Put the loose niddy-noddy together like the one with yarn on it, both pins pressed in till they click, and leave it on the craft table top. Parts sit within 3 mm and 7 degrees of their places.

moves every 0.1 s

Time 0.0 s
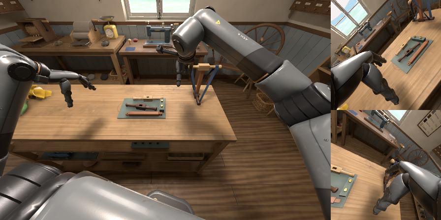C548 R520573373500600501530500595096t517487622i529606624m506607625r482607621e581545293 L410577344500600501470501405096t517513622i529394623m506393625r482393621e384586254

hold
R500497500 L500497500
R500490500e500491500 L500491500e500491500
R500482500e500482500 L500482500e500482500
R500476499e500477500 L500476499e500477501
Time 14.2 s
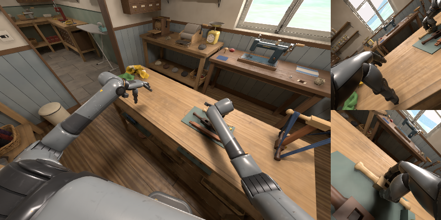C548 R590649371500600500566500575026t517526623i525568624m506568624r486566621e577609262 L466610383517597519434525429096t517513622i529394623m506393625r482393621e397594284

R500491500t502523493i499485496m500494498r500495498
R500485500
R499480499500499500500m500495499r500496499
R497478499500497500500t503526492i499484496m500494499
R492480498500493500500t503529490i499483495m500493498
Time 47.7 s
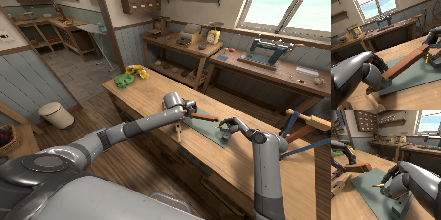C548 R580633340442576528527485595002t516533623i525559624m506545564r486543557e573623221 L541626358537592490449511415018t517471623i525437625m506437624r486438621e433604303

R454504515e495501501 L488482499494494483500
R454508515500500500500e497500502 L487485498494494484500
R453511515e494501505 L487487498494494484500
R456516514e496501505 L487491497494494484500
R458521513e499500506 L486495497494494483500
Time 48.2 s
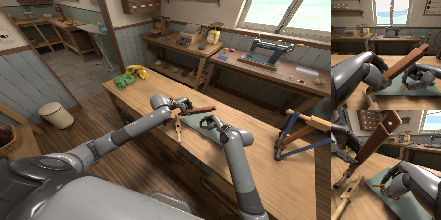C548 R555639348442576528527486595002t516533623i525559624m506545564r486543557e571624223 L535619357564575486463514408018t517471623i525437625m506437624r486438621e424610292

R463523512e498500507 L486498497494494483500
R468521510e497500508 L486500496494494484500
R476515507e501499507 L486500496494494484500
R485510504e500500505 L486500496494493483500
R494505502e498500503 L486500496494493483500
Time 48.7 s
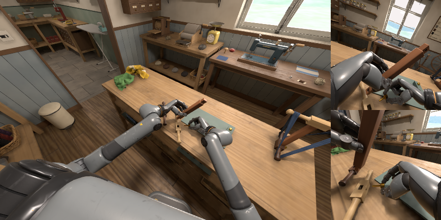C548 R542648352442576528527485595002t516533623i525559624m506545564r486543557e571624226 L528617355586549488479513403018t517471623i525437625m506437624r486438621e419615276

Re498500501 L486500496494494484500
L486501496494494484500
L487503496494494483500
R500500500500499500500 L489506497494494483500t503467486m500509497
L491510497494494484500
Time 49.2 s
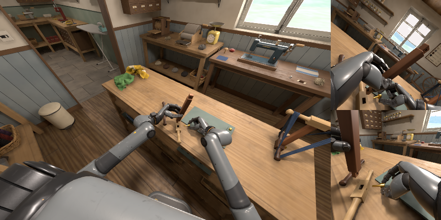C548 R542648353442576528526485595002t516533623i525559624m506545564r486543557e571624226 L521618354598519495493506400018t517471623i525437625m506437624r486438621e417617263

L493512497494495485500
L494513497495496487500
L495511498497496490500
L497507499498497494500
hold
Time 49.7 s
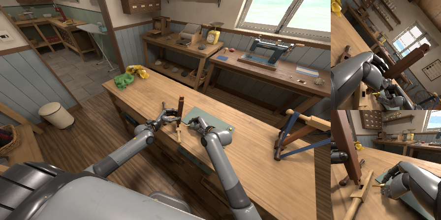C548 R542648352442576528526485595002t516533623i525559624m506545564r486543557e571624226 L519623353600501501501500400018t517471623i525437625m506437624r486438621e415617259

L500500499499500499500
hold
L500500500t503467486r501507497
hold
R499501499500501501500 L500501500501500500500
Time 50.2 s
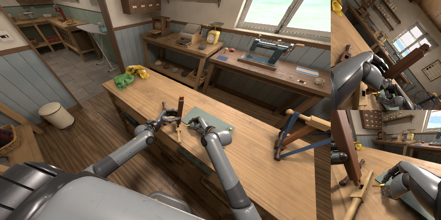C548 R542648352442576528526485595002t516533623i525559624m506545564r486543557e571624226 L519623353600500501501499400018t517471623i525437625m506437624r486438621e414617260

R499502499 L501501500502500500500
R498504499500501501500 L501503499502500501500
R496506499500502502500e498501497 L501505499502500501500
R495507498500503502500e500501497 L501506500503500500500
R495507498500502502500e500500497 L501506500
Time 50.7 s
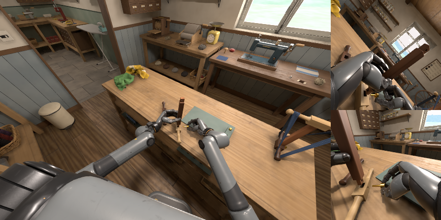C548 R540651352440575530530486594002t516533623i525559624m506545564r486543557e570624225 L519625353600501501501504400018t517471623i525437625m506437624r486438621e413616262

R494505499500501502500e497500498 L500506499501500501500
R495503499e496501499 L500505500
R496501499e497501499 L500505500
Rt503507498 L500504500
L500503499
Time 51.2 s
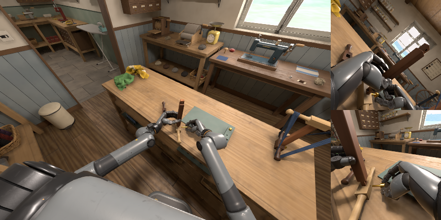C548 R538652352439574530531487594002t516533623i525559624m506545564r486543557e568624224 L519628353600501501501504400018t517471623i525437625m506437624r486438621e412615264

L500502499
L500501500
hold
hold
L500501500
R499500500 L500503500
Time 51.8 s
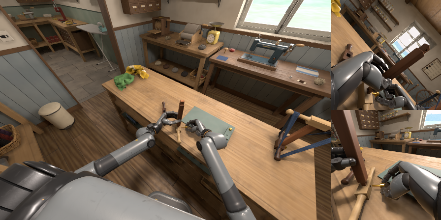C548 R538652352439574530531487594002t517533623i525559624m506545564r486543557e568624224 L519629353600501501501504400018t517471623i525437625m506437624r486438621e412615264

R498500501500499500500 L500506500500500499500
L499508500
R498500500500499499500 L500509500
R497500499 L500508500
R496499500 L500506499
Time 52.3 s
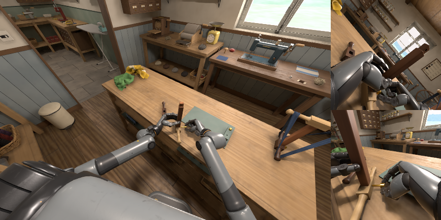C548 R537652352440574529529486595002t517533623i525559624m506545564r486543557e569624225 L519633353600500501501505400018t517471623i525437625m506437624r486438621e411614267

R496500500 L500505499
Re503499501 L500505499499500500500
R499500500
hold
hold
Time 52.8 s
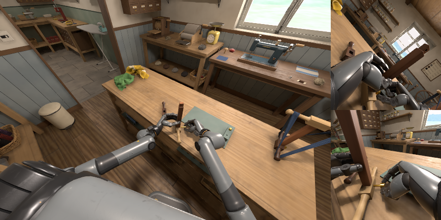C548 R536652352440574529529486595002t517533623i525559624m506545564r486543557e569624226 L519633353600499501501505400018t517471623i525437625m506437624r486438621e411613268

hold
R499500501
hold
R497500501
R496500500
R495500500e504500501
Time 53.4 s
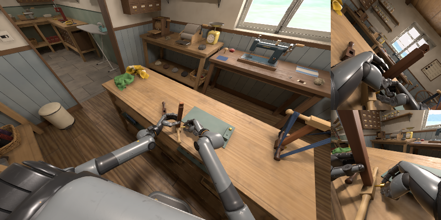C548 R535652352440574529529486595002t517533623i525559624m506545564r486543557e568624226 L519633353600499501501505400018t517471623i525437625m506437624r486438621e411613268

R494500500e507499502
R494500501e505499502
R494500501e503499502
R495500500e501500501
R496500500e499500501
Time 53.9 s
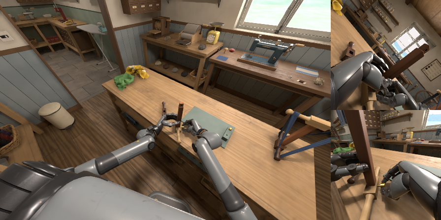C548 R532652352440574529529486595002t516534623i525560624m506545564r486543557e570624226 L519633353600500501501505400018t517471623i525437625m506437624r486438621e411613268

Re499500501
hold
Lt501467486m500509497
hold
Rt501505499i499494498
Rt501502500i500498500
R498500501t500499500i500501500
Ri500501500
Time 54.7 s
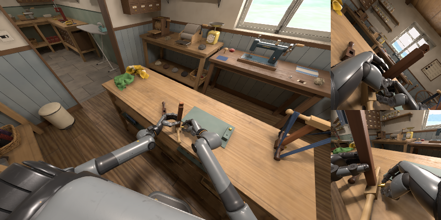C548 R532652352440574529529486595003t516533623i525561625m506545564r486543557e570624226 L519633353600500501501505400018t517471623i525437625m506437624r486438621e411613268

Rt500498500i500502500
Rt501498500i500502500
Rt501494500i501505500m500500502r500499502
Rt501494500i500505500m500499505r500499505
Rm500498507r500497507
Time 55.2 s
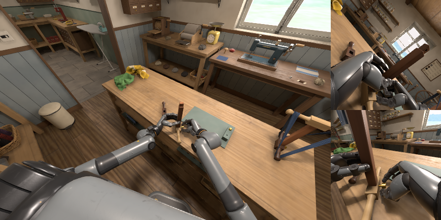C548 R531652352440574529529486595011t516528623i525565625m506545566r487542558e570624227 L519633353600499501501505400018t517471623i525437625m506437624r486438621e411614268

Rt500497500i500502500m500499508r500498507
Ri500501500r500499505
Ri500501500m500501504r500500503
R502500500
R504498500r500500501
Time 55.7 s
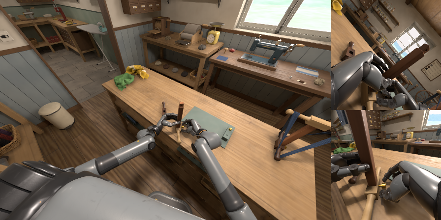C548 R532652352440574529529486595014t516525623i525568625m506544574r487540566e571624226 L519633353600499501501505400018t517471623i525437625m506437624r486438621e411614268

R508494500 L500503500
R512489501500499499500 L500499500
R515485500501498498500 L500493499500500501500
R517480500502498494500t501504500i500496499m500500499r500500499 L501485500502500503500
R516476499503497490500t500500501i500499500m500500501r500500501 L502477500505500505500
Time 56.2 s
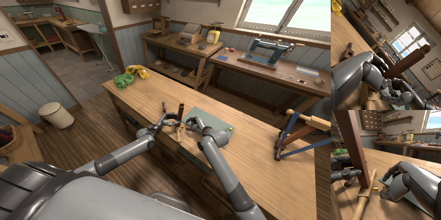C548 R538645352443576529527484595014t516525623i525567625m506544574r487540566e577622226 L519630353600502501501505400018t516471623i525437625m506437625r486437621e412615264

R513473498505495487500t501502500i500497500m500499500r500500499 L502474499509500508500
R512474497506494485500t500498501i500502501r500500501 L502474499511499511500
R513479497506493483500t500499500 L503474500512499512500
R516484498506493483500 L504474501513499513500
R521491497506494483500 L503475501514499514500
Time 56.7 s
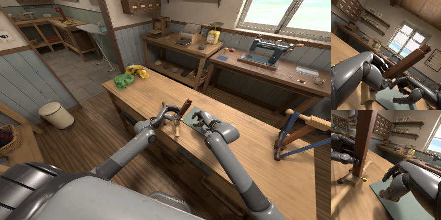C548 R547633351463587533509468594014t517525624i525567625m506543574r487540567e588618227 L521617353597522504499525403018t516471623i525437625m506437625r486437621e420620256

R524495496506494483500 L503475500514499514500
R526498495506493483500 L503477500513500513500
R527499496506493483500 L503479501513500514500
R527501496506494484500 L501485502513499514500
R527500496507494484500 L500488504513499513500
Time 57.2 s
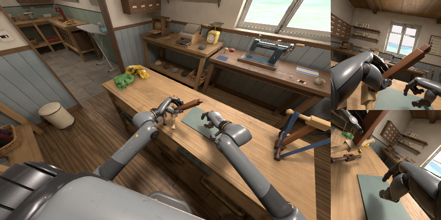C548 R562632349488591540486458590014t517525624i525567625m506543574r487540567e599611223 L522607354588545514490547412018t516471623i525437625m506437625r486437621e425621257

R526500495506494483500 L499492505513500513500
R526501495506494483500 L498494505513500514500
R527501495506493483500 L498495505513500514500t504467486
R527501495506493483500 L498495506513500514500
R527501495506494483500 L498495506513500514500
